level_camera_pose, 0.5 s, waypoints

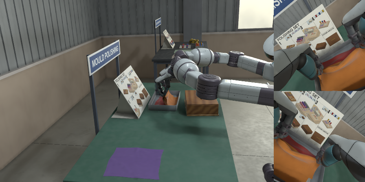R 187 629 1986, 0 100 0, -98 0 22, 0, tips 19 50 154, 30 60 154, 5 60 154. L 145 628 1805, 0 100 0, 97 0 -22, 0, tips 20 -45 151, 31 -55 152, 6 -57 153. Base. Camera 733, -2 31 95, 100 6 0
R547657747500600500402500522000t500500500i500500500m500500500 L536657701500600500597500478000t500500500i500500500m500500500 B500500500

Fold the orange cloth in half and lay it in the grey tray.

R544659747500600500402500522000t505526490i499485493m501492496 L533659702499600500597501478000t503484495i498510495m501504498
